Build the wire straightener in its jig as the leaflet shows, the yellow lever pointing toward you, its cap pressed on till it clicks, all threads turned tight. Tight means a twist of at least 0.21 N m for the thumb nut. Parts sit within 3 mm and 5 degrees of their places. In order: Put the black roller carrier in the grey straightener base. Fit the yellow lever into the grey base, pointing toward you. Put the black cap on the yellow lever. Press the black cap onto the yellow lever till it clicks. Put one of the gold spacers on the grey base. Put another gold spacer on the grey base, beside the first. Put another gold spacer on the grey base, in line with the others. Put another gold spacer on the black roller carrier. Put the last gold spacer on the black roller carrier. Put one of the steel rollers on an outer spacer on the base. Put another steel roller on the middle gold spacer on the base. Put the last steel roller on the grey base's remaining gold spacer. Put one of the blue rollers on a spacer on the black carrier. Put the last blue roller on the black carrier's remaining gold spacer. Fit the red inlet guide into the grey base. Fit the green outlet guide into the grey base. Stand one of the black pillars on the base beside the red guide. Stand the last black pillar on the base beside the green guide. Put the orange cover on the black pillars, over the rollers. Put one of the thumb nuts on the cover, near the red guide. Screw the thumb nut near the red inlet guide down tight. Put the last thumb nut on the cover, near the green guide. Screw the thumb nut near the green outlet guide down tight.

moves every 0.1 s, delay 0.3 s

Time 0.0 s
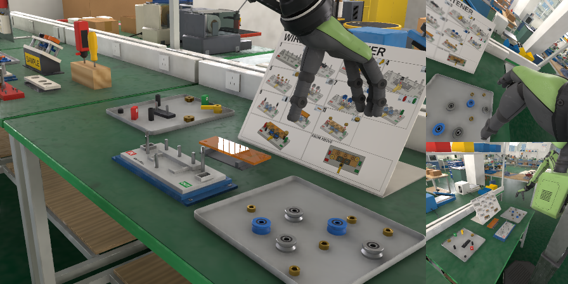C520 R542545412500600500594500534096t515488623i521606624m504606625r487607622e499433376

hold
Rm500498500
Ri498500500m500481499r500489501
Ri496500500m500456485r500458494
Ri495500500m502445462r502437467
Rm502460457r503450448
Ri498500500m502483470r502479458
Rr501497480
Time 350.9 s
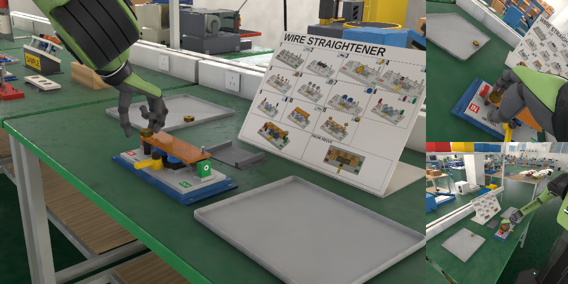C520 R464581494498600500579502561047t515518625i526581626m506578626r490540566e462516409

R482500530499498501500m500501500
R476499520499496502500m500501500
R479498505499495502500
R494499487500498501500
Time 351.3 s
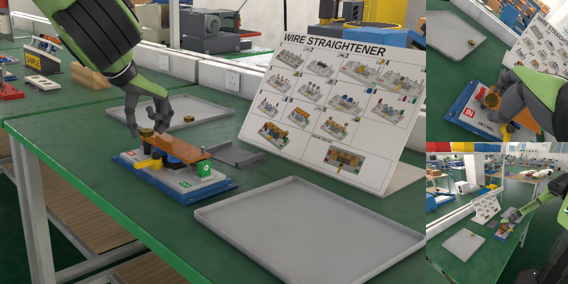C520 R465582499499600500581501559042t515518625i524575625m506574625r490540566e462517411

R510501476500502500500
R520502472500504499500
R523502473499504499500m498493499
R518502488500504498500m499492499
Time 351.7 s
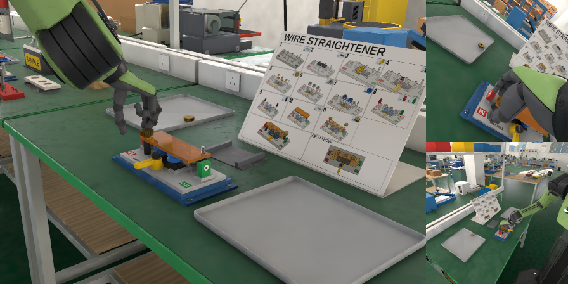C520 R459581500497600499578503563044t515518625i524575625m507579626r490540566e456524412

R508500509i498493500m500498500
R493500525i499498500
R482500530499498501500m500501500
R477499520499495502500i500501500
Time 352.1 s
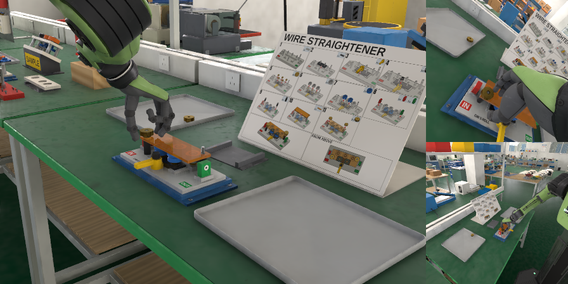C520 R467582492499600499580501559043t515518625i524577625m506575625r490540566e466511408

R478498505499495502500
R493499487500498501500
R510500476500502500500
R521502472500504499500
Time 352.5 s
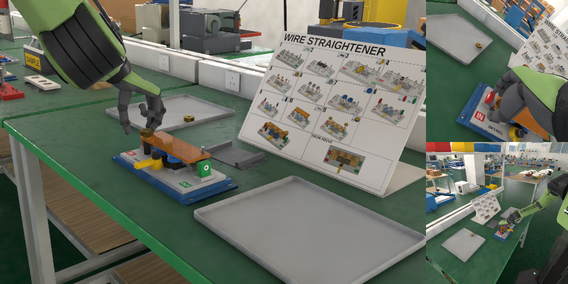C520 R460582502497600499578503562042t515518625i523575626m506575625r490540566e456524414

R524502473500504499500m498492499
R518501488500504498500m499492498
R507500509i499494499m500498499
R493500526500500499500
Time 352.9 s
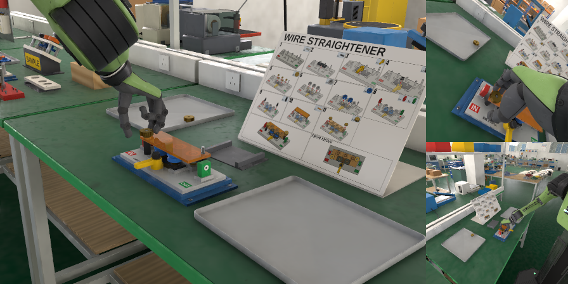C520 R462581496498600500579502561047t515518625i525579626m507581626r490540566e462517409

R482500530500498501500i500499500m500501501
R477499520499496502500i500501501
R479498504499495502500i500501500
R493499487500498501500
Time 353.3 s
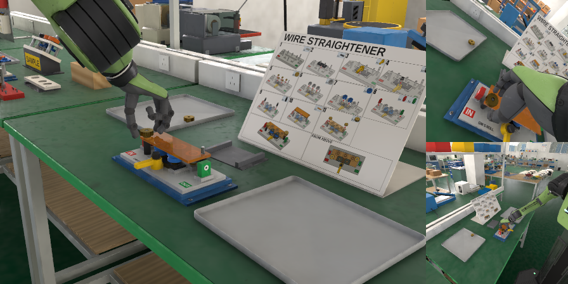C520 R465582499499600500580501559041t515518625i524574625m506574625r490540566e462517411

R509500476500502500500
R521502472500504499500m500499499
R524503473499504499500m498492498
R518502488500504498500m499492498
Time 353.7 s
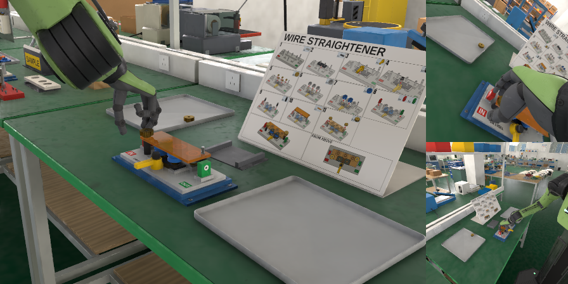C520 R459581500497600500578503563044t515518625i524575625m507579626r490540566e456523412

R508500508501502498500i498494500m500498500
R498499519501494498500i500498500
R492500519501487498500m500501501
R493500511501483498500m500501500
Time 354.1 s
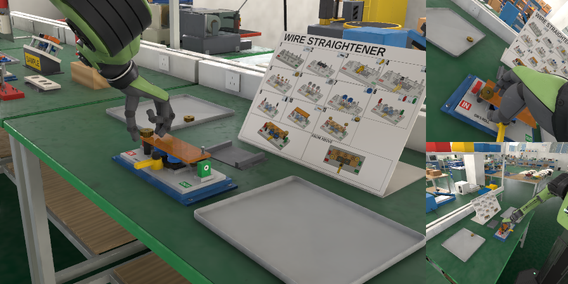C520 R467582492499600499580501559043t515518625i524577625m506575625r490540566e466511408

R497500503502482498500i500501500
R500500499502482498500
R500500499502482499500
R500500500502482499500
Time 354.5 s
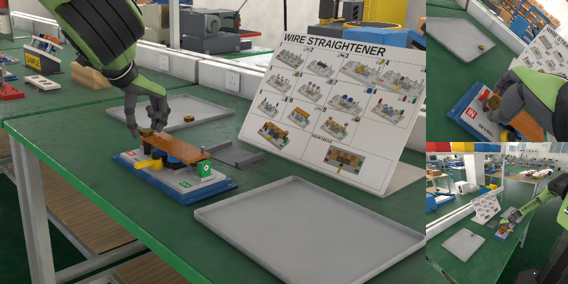C520 R465582499501600501571498571042t515518625i524574625m506575625r490540566e464515410

R500500500502483500500
R500500499501489500500
hold
hold
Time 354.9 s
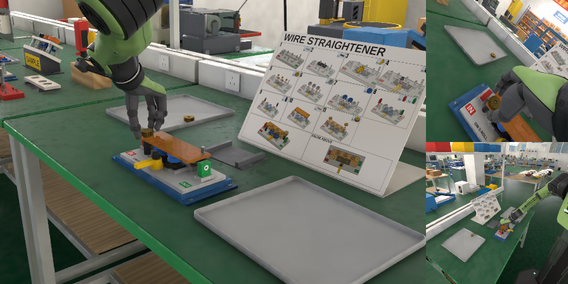C520 R465582499503600505547494588042t515518625i524575625m506575625r490540566e470506409

hold
Rt500506500i500495500m500495500
R499499500
Rt500506500i500495500m500495500
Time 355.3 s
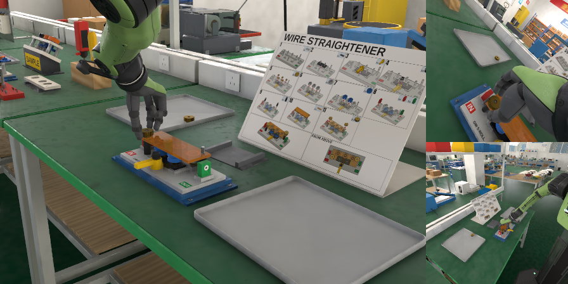C520 R465582499503600506541494591042t515518625i524575625m506575625r490540566e473502410

Rt500505500i500495500m500495500
Rt500505500i500495500m500495500
Rt500505500i500495500m500495500
Rt500500499i500495500m500495500
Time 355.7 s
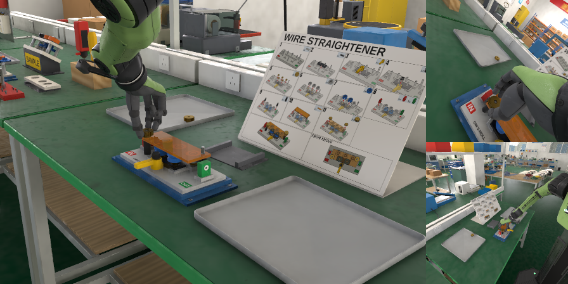C520 R465582499503600506541494591032t515523625i524570625m506570625r490540566e473502410

Rt500502499i500499500m500499500
Rt501514497i499495499m500495498r500500499
R500500500500501500500t502526492i498490496m500490495r500500497
R500500500499508500500t503533488i498486495m499486494
R500500501499514501500i498486495m499485494r500500497
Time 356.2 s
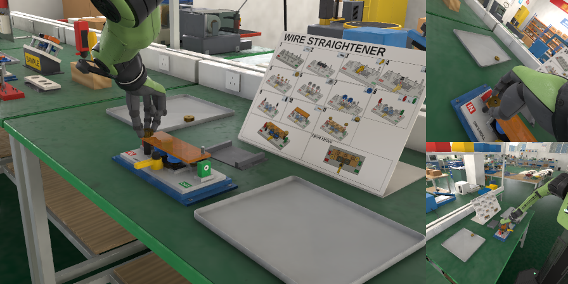C520 R465582499503600506541494591025t515525624i524565626m506566626r490540566e473502410

R500500501498517501500r500500497
R501500501498518501500t505531488
R501500500498519502500m500484493r500500497
R501500500498518502500
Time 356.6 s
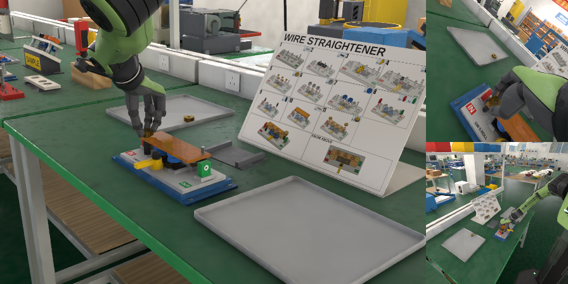C520 R465582499503600505550495586021t514529624i524564625m506566625r490540563e470506409

R501500500498518502500t508531488r500501497
R501500500498518502500
R501500500498518503500
R501500500499518503500t510531487r500501499
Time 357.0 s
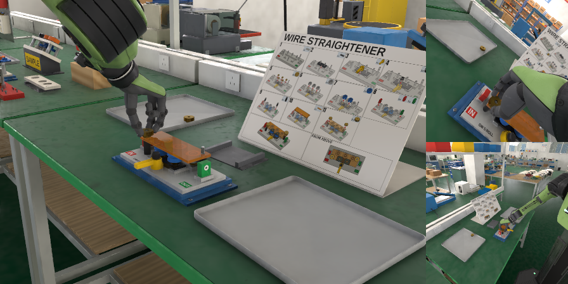C520 R465582499501600501571498571020t511529624i524563625m507565625r490540559e464515410

R501500499499519503500
R501500499499519503500t512531488r500501499
R501501499499519503500
R502502498499517502500t512526490i497487496m498481492r500501499
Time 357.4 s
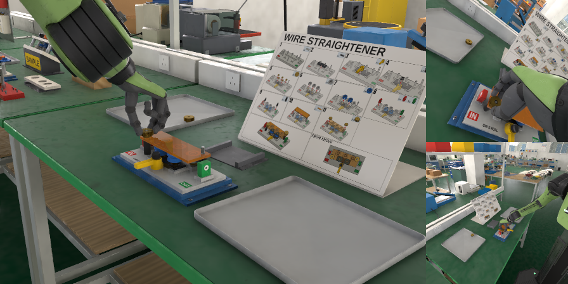C520 R465582499497600500586503550020t510529624i524562624m507566625r490542557e459522413

R502503498499511501500t506522491i498489496m498483493
hold
hold
R501503497499501500500
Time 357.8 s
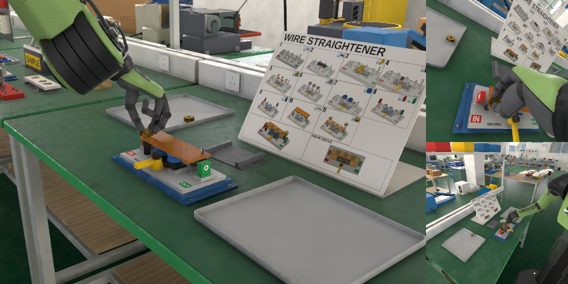C520 R465581499494600500595506529012t512537622i524561624m507567626r490542556e455527418

hold
hold
Rm500484493
R501502497t506514495i498496499m500489495r500499502
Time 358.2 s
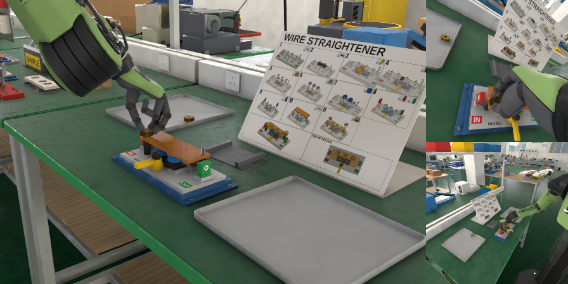C520 R465581499493600500597507523011t511537622i524560624m506567626r490543556e454528419

Rt505498500i500505501m500498498r500499505
Rt504486502i500511501m500505499r500497507
Rt504484502i500512501m500505500r500498508
Rt504481503i499509501m500505501
Rt503481503i499503501m500502501
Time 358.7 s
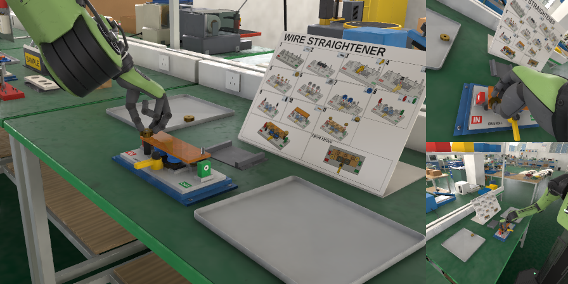C520 R465581499493600500597507523014t512536622i524563624m506568625r490542559e454528419

R501500501t500495501
Rt499502500i500499500
Rt499504500
R500499500t499503500
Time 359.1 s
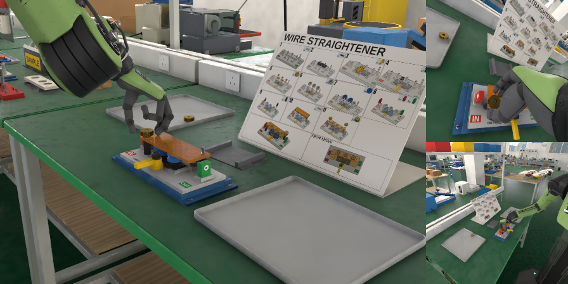C520 R465582499493600499597507522040t516518625i524574626m506573626r490540566e454528419

hold
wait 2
R500501500501493499500
R500501500501485498500
R500501499501482497500
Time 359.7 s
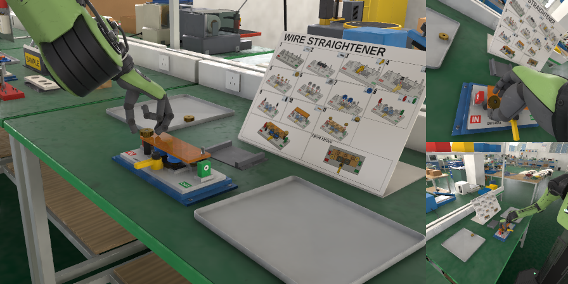C520 R465582499493600499597507522037t515521625i524573626m506573626r490540566e454528419

R499500500501482497500
R499500500501482497500
R499500500501482497500
R499500500501482497500
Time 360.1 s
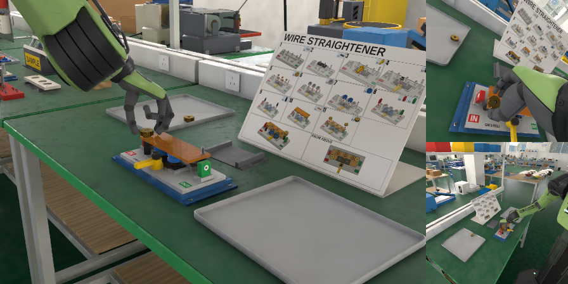C520 R465582499495600499593505535037t515521625i524573626m506573626r490540566e457525416

R499500500502482497500
R500500500502482498500
R500500499502482498500
R500500499502482498500
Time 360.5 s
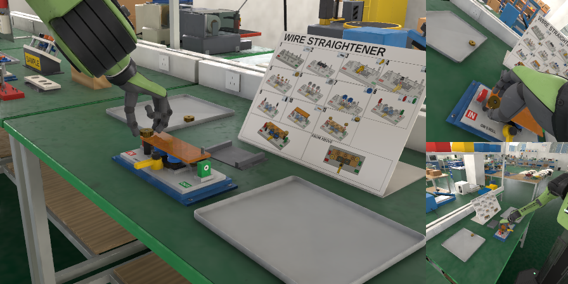C520 R465582499499600500581501558037t515521625i524573626m506573626r490540566e461519412

R499500500502484499500
R499500500501490500500
hold
R500500500500499500500
